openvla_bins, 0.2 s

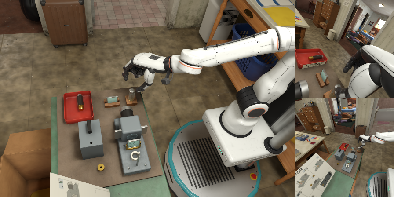R -65 -67 998, -43 56 70, -73 -68 10, 31, tips 22 30 177, 22 103 178, 9 61 105, -14 57 94, -31 56 84. Base. Camera 893, 11 -61 -78

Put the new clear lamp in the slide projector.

132 128 128 129 130 131 58 128 128 128 128 128 128 128 128 128 128 128 128 128 128 128 128 128 128
